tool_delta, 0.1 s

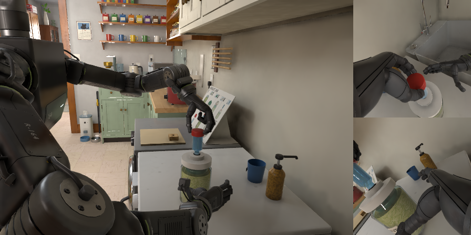R 85 367 605, -22 17 96, 97 0 23, 81, tips 13 -31 89, 18 110 89, 4 110 91, -11 111 87, -26 104 71. L 72 228 686, -10 93 -35, -96 1 30, 33, tips 14 -15 104, 20 -61 105, 6 -62 105, -9 -36 47, -18 -35 43. Base. Camera 1324, 1 26 96, 100 -2 0

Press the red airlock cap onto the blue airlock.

R500500500500500500499t500500500i500501499m500500500r500500500l500501498 L500501501500500500485t501482496i499511497m500509497r500501499l500500500 B500500500
